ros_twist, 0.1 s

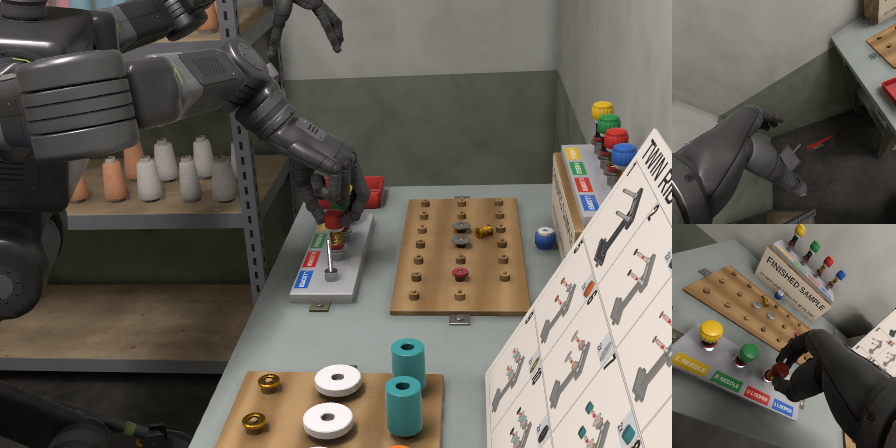R 452 -258 79, 3 0 -100, 96 -28 3, 19, tips 16 31 124, 24 65 125, 5 64 125, -10 40 62, -21 40 55. L 468 252 196, 0 0 -100, -100 0 0, 96, tips 15 12 123, 21 -106 124, 4 -106 125, -13 -107 122, -28 -104 102. Base. Camera 362 -1309 508, 8 92 -39, 99 -12 -7

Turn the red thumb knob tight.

right_twist: {linear: {x: 0.007, y: 0.003, z: 0.009}, angular: {x: 0.05, y: 0.03, z: -2.09}}
right_gripper: {position: 0.005}
right_thumb: {thumb_x: 0.000, thumb_y: 0.000, thumb_z: 0.000}
right_index: {index_x: 0.000, index_y: 0.000, index_z: 0.000}
right_middle: {middle_x: 0.000, middle_y: 0.000, middle_z: 0.000}
right_ring: {ring_x: 0.001, ring_y: 0.000, ring_z: -0.017}
right_little: {little_x: -0.005, little_y: -0.002, little_z: -0.015}
left_twist: {linear: {x: -0.001, y: 0.004, z: -0.001}, angular: {x: 0.00, y: 0.00, z: 0.00}}
left_gripper: {position: 0.096}
left_thumb: {thumb_x: 0.000, thumb_y: 0.000, thumb_z: 0.000}
left_index: {index_x: 0.000, index_y: 0.000, index_z: 0.000}
left_middle: {middle_x: 0.000, middle_y: 0.000, middle_z: 0.000}
left_ring: {ring_x: 0.000, ring_y: 0.000, ring_z: 0.000}
left_little: {little_x: 0.000, little_y: 0.000, little_z: 0.000}
cmd_vel: {linear: {x: 0.000, y: 0.000}, angular: {z: 0.00}}
